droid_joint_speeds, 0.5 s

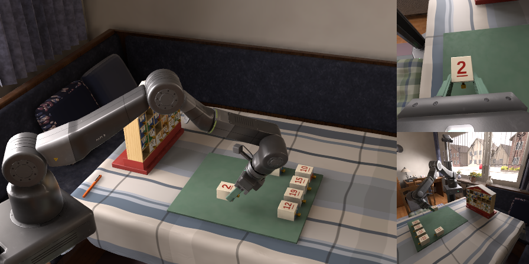R joints 36 75 39 19 96 -149, 553 -340 85, -20 54 -82, 94 34 0, 45. Torso joints 499. Base. Camera -463 -1225 1134, 60 61 -52, 69 -72 -5

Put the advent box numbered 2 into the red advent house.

[-0.30, -0.34, 0.41, 0.14, -0.16, 0.23, 0.63, 0.000, 0.000, 0.000, 0.000]
